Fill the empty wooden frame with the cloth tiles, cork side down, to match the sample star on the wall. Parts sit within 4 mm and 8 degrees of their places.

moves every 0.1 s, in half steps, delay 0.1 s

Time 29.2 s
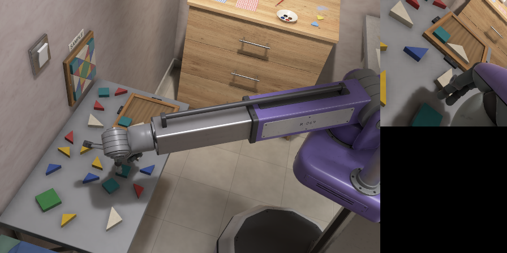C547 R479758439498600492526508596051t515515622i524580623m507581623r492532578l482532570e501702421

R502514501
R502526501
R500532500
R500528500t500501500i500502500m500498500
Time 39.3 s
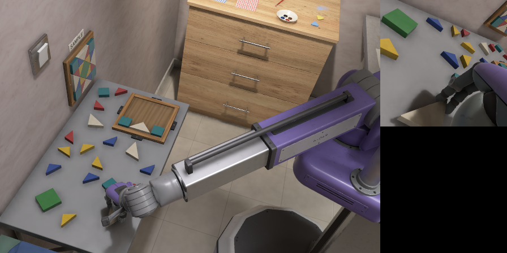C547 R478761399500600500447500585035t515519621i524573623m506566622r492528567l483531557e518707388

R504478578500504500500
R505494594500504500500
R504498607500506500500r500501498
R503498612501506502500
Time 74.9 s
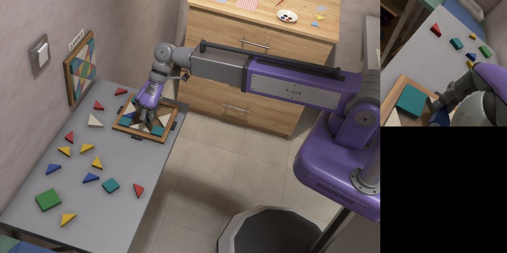C547 R496757490498600500462500407019t515530621i524560622m506567623r492529564l483531557e528702506

R503508532500462500500
R502508520500470500500
R502504508
hold
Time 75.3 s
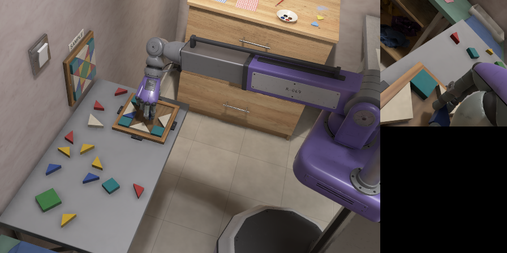C547 R496758496498600500485499401019t515530621i524560622m506567623r492529564l483531557e521704513

R502498499502500499500
hold
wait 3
R504498499
hold
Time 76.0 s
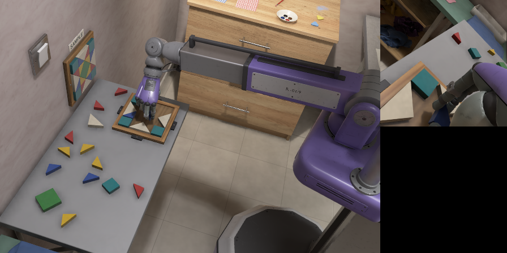C547 R496758496498600500485500401019t515530621i524560622m506567623r492529564l483531557e520704513

hold
hold
R502508501
R503518503501502502500
R503522503
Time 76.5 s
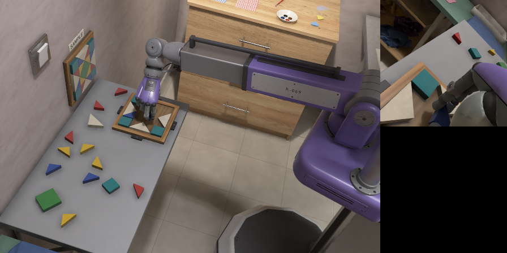C547 R497759496498600500485500401019t515530621i524560622m506567623r492529564l483531557e520704513

R502520501t500509497i499498500m500491497
R502514501t500503499i500499500m500497499r500500499
R502508501t500499500i500501500m500501500r500500501l500500501
Rr499500500l499500500
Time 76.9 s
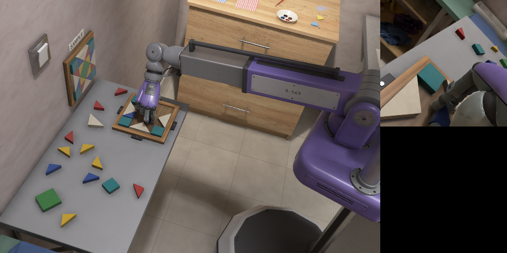C547 R497764496498600501485500401019t515530621i524560622m506567623r492529564l483531557e521708513

R502500499t500499500i500502500m500501500r500500499l500500499
Rt500499500i500502500r500500499l501500500
Rt500497500i500505500m500502499l501500500
R502498501t500493500i500510499m501506499r500500503l500500502
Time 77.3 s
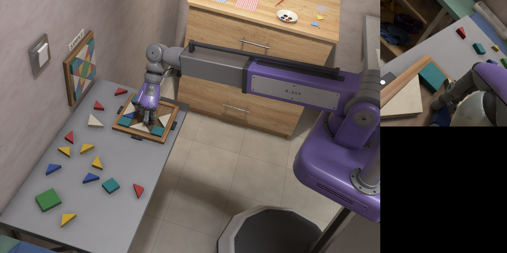C547 R497764496498600501484500401022t515528621i525561623m506570624r492529564l483531556e521709513

Ri500515500m501506499l500500508
Ri499514499m501505499r499502509l500500506
Rt500498501i498512500l500501509
Ri499501501m500499500r499501504l500501505
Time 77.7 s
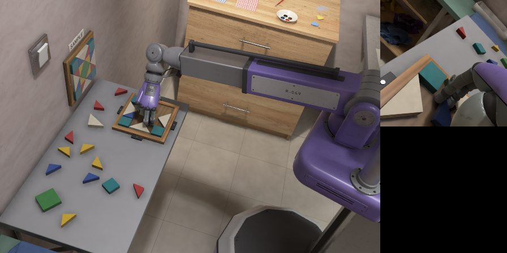C547 R497764496498600501484500401039t515522621i525575622m506577623r492529569l483531561e521709513

R502496501496500501500i500497501r500501503
R501488502484500503500i500495501m500498501r500501503l500501502
R499482504471500502500i500497500m500498500r500501503l500501502
R488486503465500502500l500501504
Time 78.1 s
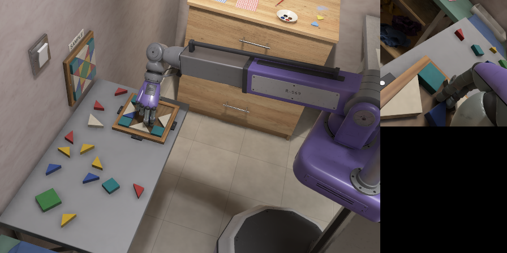C547 R496763496497600496485496401040t515521622i524576623m506576623r492531575l482532566e521709515

R480496497467500501500m500499500
R486500487478500502500r500500501l500500502
R500500477l500500502
R509498468
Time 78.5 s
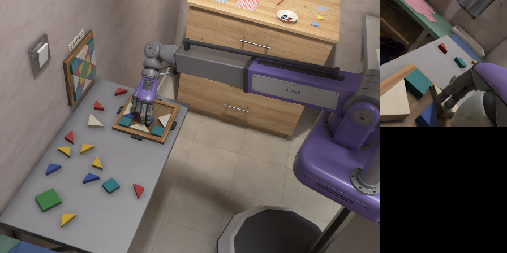C547 R493762494496597475485475404038t515521622i524574623m506574623r491531578l482532569e518715523

R509498466
R508498469
R507498473
R507498481
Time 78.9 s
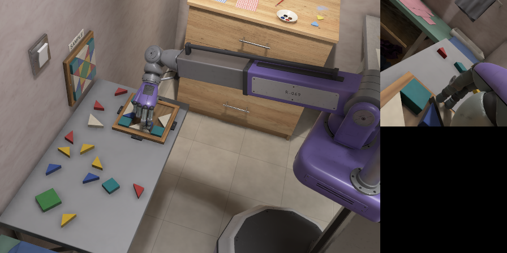C547 R494762489496597474485474405038t515521622i524574623m506574623r491531579l482532570e519715517

R505498488
R504496493
hold
hold
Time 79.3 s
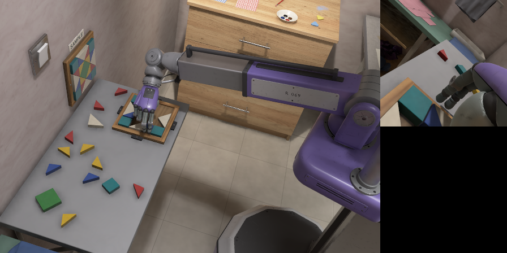C547 R495762485496597474485474405038t515521622i524574623m506574623r491531579l482532570e520715514

hold
R501482504
R501466502t501499499i500501500m500501500
R494462487502506499500t501495500i500505500m500505500
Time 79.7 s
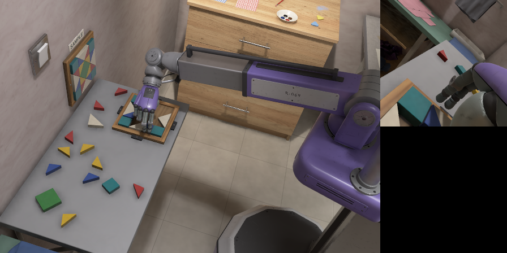C547 R495761485495597474485474405038t515521622i524574623m506574623r491531579l482532570e520714514

R487468464506512498500t500493500i500506500m500506500
R477478436510518497500
R471490415513524496500t500497500
R464496398515530496500
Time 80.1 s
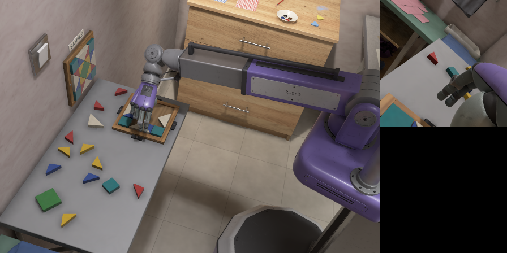C547 R492755478495598479477478405049t515515622i524580623m506580623r491531579l482532570e520707506

R460498393515532496500
R459496387515534496500
R459498387515534494500
R457500388515534494500
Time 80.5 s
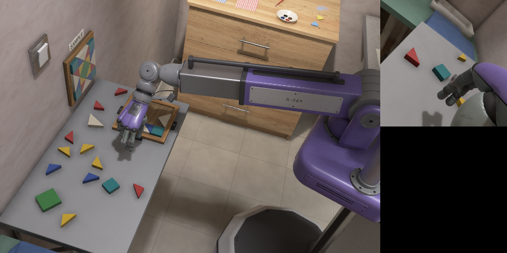C547 R483755457496600491456491411051t515514622i524580623m506580623r491531579l482532570e518703482

R457502389514534492500
R462506399512530492500
R465510408510528493500
R474512431509520495500
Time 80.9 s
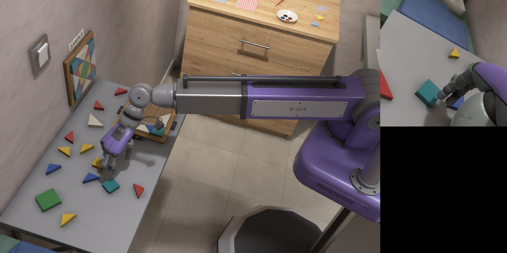C547 R475756434503600502436503423051t515514622i524580623m506580623r491531579l482532570e513701457

R482510451505514496500
R491506478502508499500
hold
R502498499500500500500
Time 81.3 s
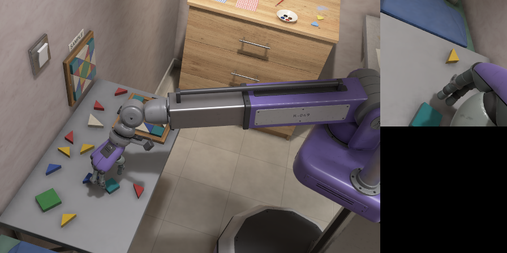C547 R470758424506600506429509431051t515514622i524580623m506580623r491531579l482532570e510702444

hold
hold
R502514501
R502528501
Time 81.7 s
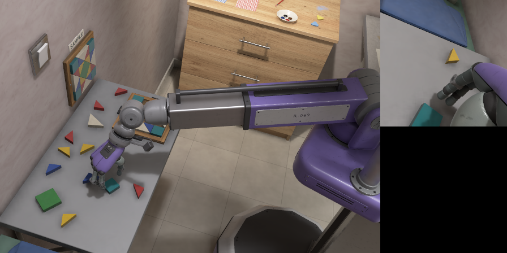C547 R470758423506600506428509431051t515514622i524580623m506580623r491531579l482532570e509702444

R502534501
R502528501t500503500i500498500m500498500
R502518501t500506500i500495500m500495500
R502510499m500495500
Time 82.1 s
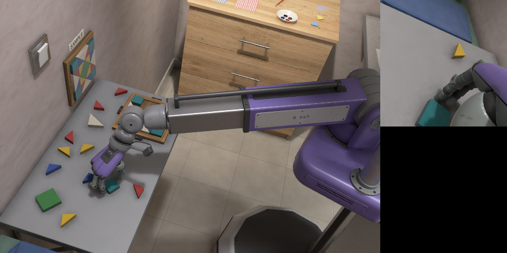C547 R470764423507600506428509431050t515515622i524580623m506580623r491531579l482532570e509707444

Rt500503500i500495500m500495500
R502500501i500495500m500495500
Rt500502500i500495500m500495500
Rt500503500i500495500m500495500
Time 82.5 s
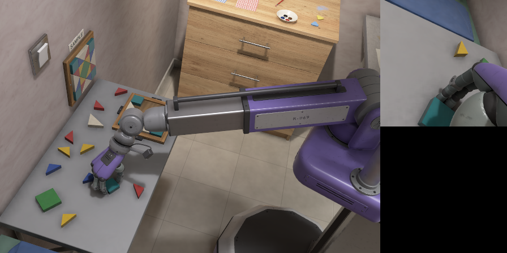C547 R470766423506600506428509431039t515520622i524574623m506574623r491531579l482532570e509709444

Rt500503499i500499500m500498499
R500498500t501512497i500496499m500496498r500499496l501500498
Rt502520494i499492498m499492497l501499496
Rt502521494i499490498m499490497r500499496l502499496
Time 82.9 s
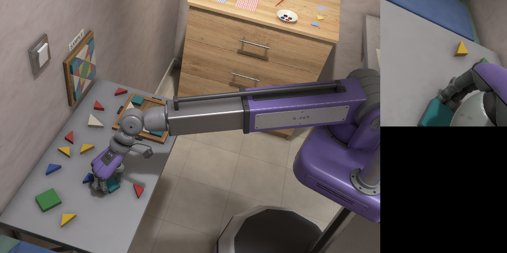C547 R470766423506600506428509431036t515520622i524572623m506572623r491531578l482532570e509709444

Rt501521494i499488498m499489497r500499496l502499496
Rt501520495r500499496l502499496
Rm500489497r500499496l501499496
Rr500499496l501499496
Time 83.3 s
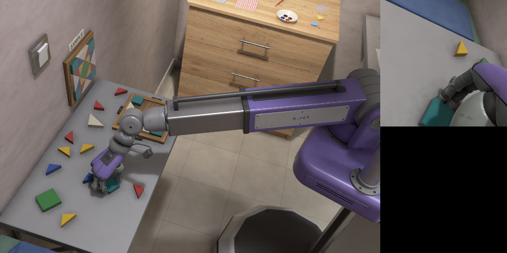C547 R470766423506600506428509431034t515522621i524571623m506571623r492530574l484531564e509709444

Rr500499496l500500497
hold
R502488501t502521494r500499496l500500498
R502472501
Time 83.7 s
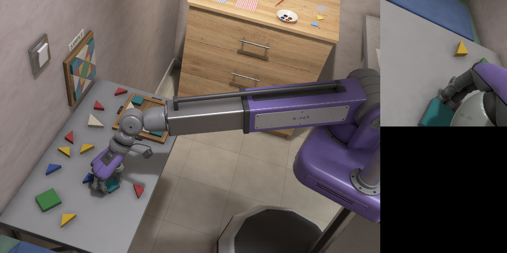C547 R470766423506600506428509431034t515522622i524571623m506571623r492529570l484530560e509709444

R507460510500504500500r500499496l500501498
R514454525500508500500
R522460546500516500500
R532476568500522500500r500500497
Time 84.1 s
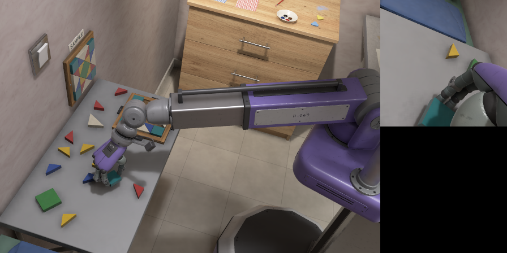C547 R472758427507600506426509434034t515522622i524571623m506571623r492528566l483531557e511703445

R540492586500528500500
R544498595500532500500
R545498597500534500500
R546498599500534500500
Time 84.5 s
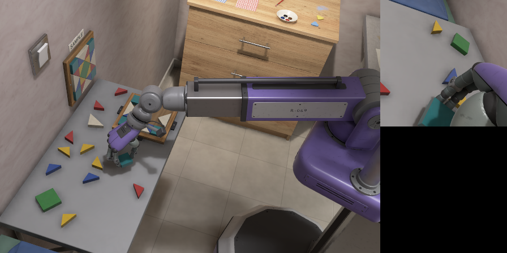C547 R479757442507600504415509448034t515522622i524571623m506571623r492528565l483531557e522700457

R546498601500534500500
R546498601500534500500
R546500601502534499500
R546500601502536499500
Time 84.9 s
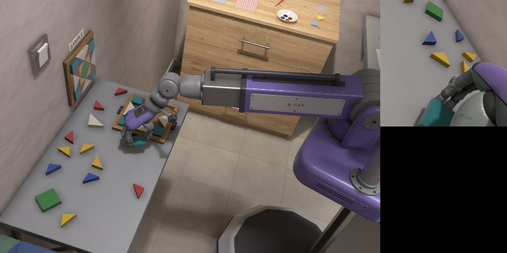C547 R488757463508600501405508471034t515522622i524571623m506571623r492528565l483531557e534700470

R547498603502536499500
R547498603500534500500
R546498601500534500500
R546498601502534499500
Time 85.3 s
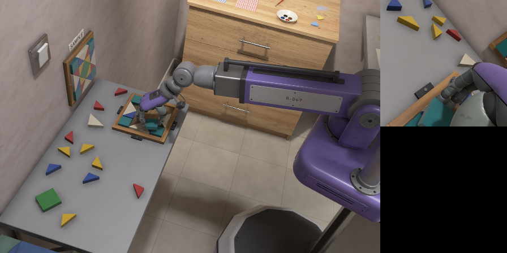C547 R497757483508600499400508495034t515522622i524571623m506571623r492528565l483531557e545700482

R545498597502534499500
R540498588502530499500
R534502573502526499500
R524508555502518499500
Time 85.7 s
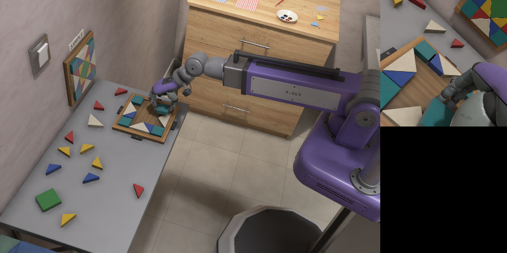C547 R507757505508600497403508521034t515522622i524571623m506571623r492528565l483531557e553700493

R516508533500510500500
R506504515
R503500503502502499500
hold
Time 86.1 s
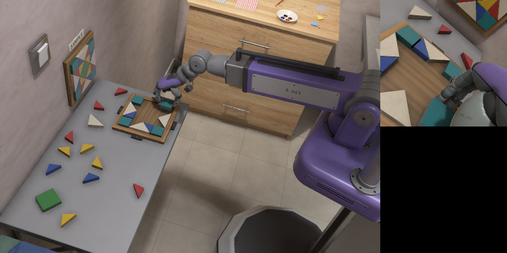C547 R510758511507600496404508527034t515522622i524571623m506571623r492528565l483531557e556701498

hold
R501510502
R501520502501500502500
R502522501
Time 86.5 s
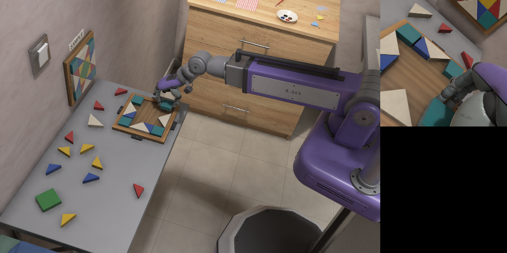C547 R510760511508600497404508528034t515522622i524571623m506571623r492528565l483531557e556702497

R502518499
R502512499
R502506501
R507502502
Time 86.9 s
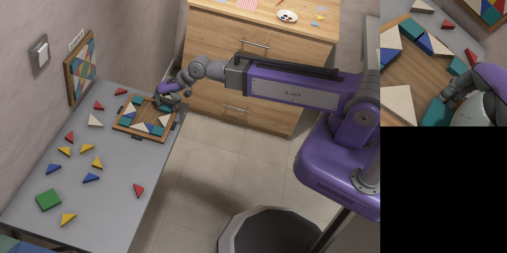C547 R510763511507600497404507528034t515522622i524571623m506571623r492528565l483531557e556705497

R511500501t502516496i498492499m500492498r500501499
R511500501t501505499i499497500m500497499r500500499
R506500500t500499500i501500500m500501500r500499500
Ri501500500r500499500
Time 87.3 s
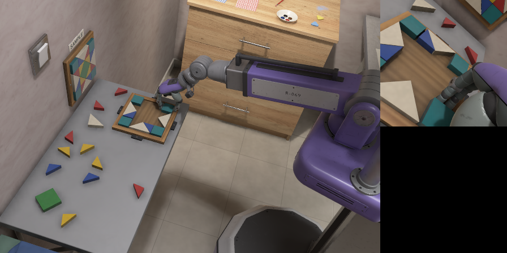C547 R511764511507600497404507528035t516521622i523571623m506571623r492528565l483531557e557706497

Rt500499500i500501500m500501500
Rm500501500
Rt500498500i500503500m500503500
Rt500495500i500505500m500505500r500501502l500500503
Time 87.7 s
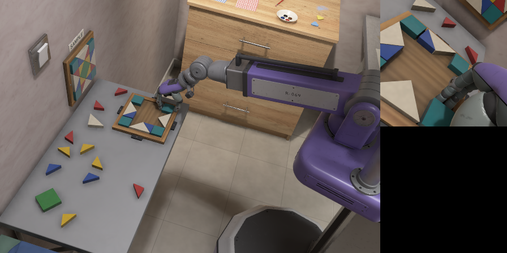C547 R511764511507600497404507528039t515519622i524573623m506573623r492527565l483531557e558706497

Rt500496500i500505500m500505500r499503507l499500505
Rt500498500r499502507l499501510
R502490501l500501506
R502474501t500501500r500500505
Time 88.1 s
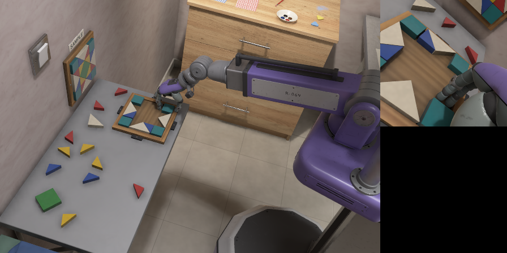C547 R511764511507600497404507528048t515515622i524578623m507578623r492529571l482531562e557706497

R502466499r500501503l500501502
R500470500r500501503l500501502
R501480502r500502503l500501505
hold
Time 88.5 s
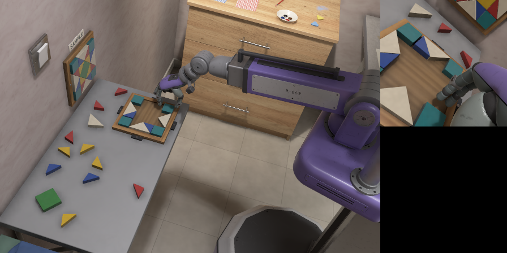C547 R511758511507600497404507528047t515516622i524578623m507579623r492530576l482532567e558702497

hold
R502500499
Rl500500501
B501500500
B509503500
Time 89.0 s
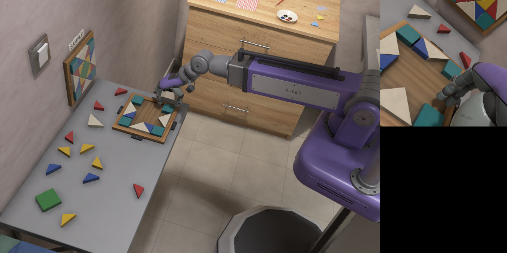C547 R511758511507600497404507528047t515516622i524578623m507579623r492532578l482533570e558701497

B521506500
B529509499
B528509499
B517505500
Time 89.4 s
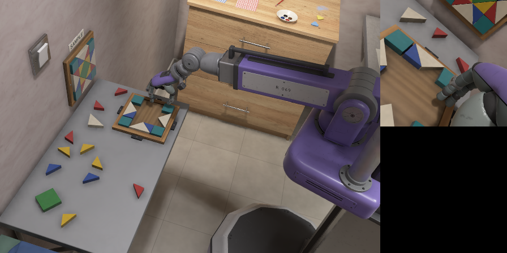C547 R504758513507600497404507528047t515516622i524578623m507579623r492532578l482533570e550701499

hold
hold
hold
hold
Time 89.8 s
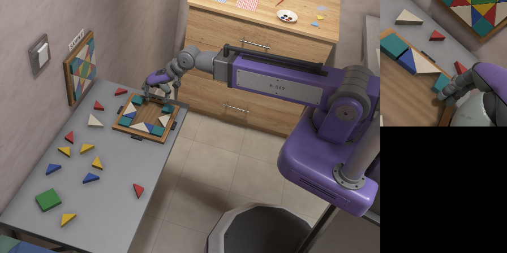C547 R500757514507600497404507528047t515516622i524578623m507579623r492532578l482533570e546701501

hold
hold
hold
R490486495500488500500i500499500m500499500
R473476487500476500500t500505500i500497500m500497500r500499498
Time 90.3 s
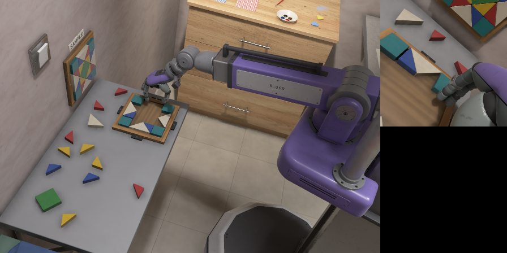C547 R500758514507600497404507528047t515516622i524578623m507579623r492532578l482533570e546701501

R453480476500466500500t500501500i500499500m500499500r500500499
R441492469500462500500
R431498464500460500500i500501500
R424498462500460500500
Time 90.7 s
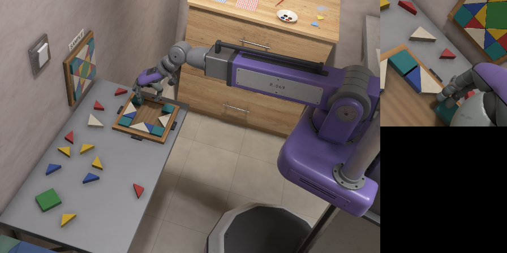C547 R491755510508600499401508507044t515518622i524577623m507577623r492532578l482533570e537698502

R422498460498460501500
R424498460498460501500
R424498462500460500500
R424498462500460500500
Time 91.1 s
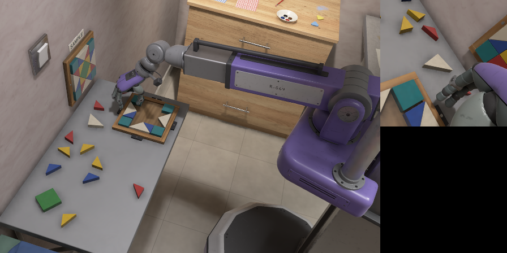C547 R475755502508600502403509478045t515517622i524577623m507577623r492532578l482533570e520699502

R424500462499460502500
R426502461499460502500
R431508464500460500500
R439510468500462500500
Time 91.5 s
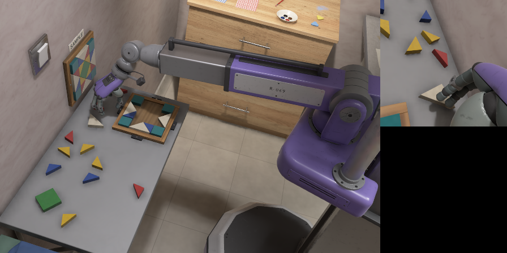C547 R458755494507600504414509450045t515517622i524577623m507577623r492532578l482533570e501699501

R453512476498466501500
R470510484498472501500
R485506492500484500500
R498500499501494502500
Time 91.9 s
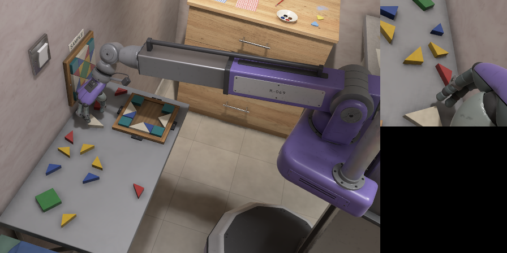C547 R448758489507600506427509432045t515517622i524577623m507577623r492532578l482533570e486702500

hold
hold
R502498499
R502506499
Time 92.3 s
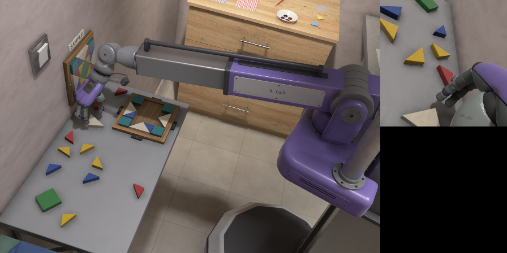C547 R447758488506600506430509429045t515517622i524577623m507577623r492532578l482533570e485702500

R502520499
R502530501
R502530501
R502524501t500503500i500495500m500496500
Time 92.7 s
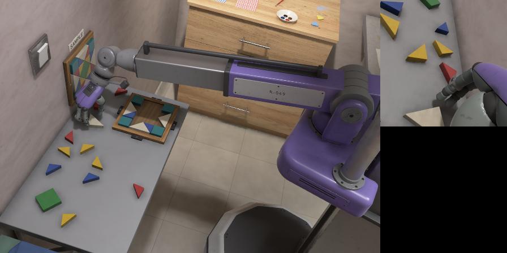C547 R447761488506600506430509429045t515517622i524577623m507577623r492532578l482533570e485706500

R502514499t500507500i500494500m500495500
R502504499t500510500i500493500m500495500
R502500501t500504500i500494500m500495500
Rt500503500i500494500m500495500
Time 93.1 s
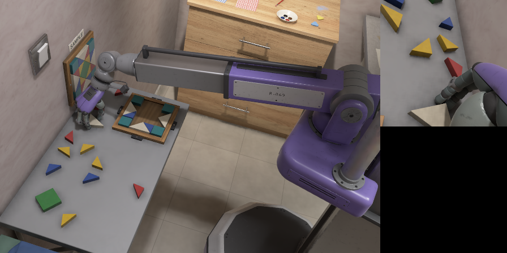C547 R447766488506600506430509429034t515523622i524572623m506573623r492532578l482533570e484709500

Rt500499500i500497500m500499500
Rt501509498i499495499m500497499r500499498l500500499
Rt502517495i499493498m500494498r500499496l501499496
Rt502523492i498490497m499491496
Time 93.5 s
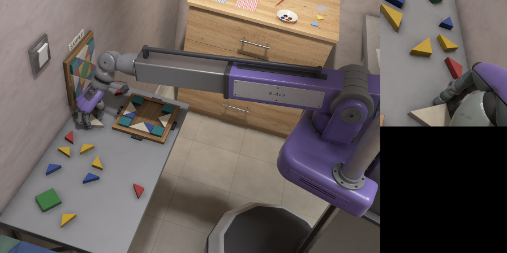C547 R447766488506600506430509429031t515524622i524568623m506571623r492532578l482532570e484709500

Rt502518494i499491498m499492497r500499496l502499496
Ri498489498m500491497r500499496l502500496
Rt502517495r500499496l501500496
Ri498488498r500499496l501499496
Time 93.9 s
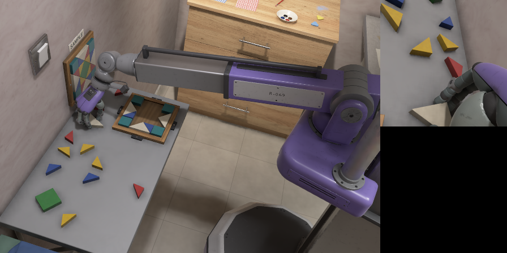C547 R447766488506600506430509429027t515527621i524568623m506570622r492530574l483531565e485709500

Rt501518494m500490497r500499496l500499496
R502488499r500499496l500500496
R502472499t502519494i498488497r500499496l500500497
R510458505500498500500t502520494r500499496l500500498
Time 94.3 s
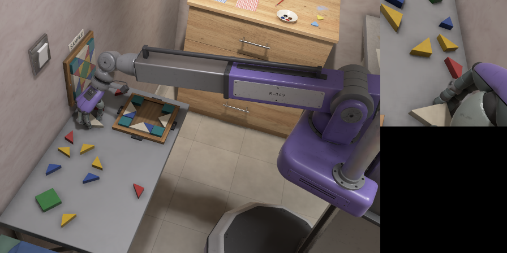C547 R447766488506600506430509429027t515527621i524568623m506570622r492529569l483531560e485709500

R525452514499494498500r500500496
R545462524499488498500
R562478534498484501500
R579492543498478501500r500500497l501500500
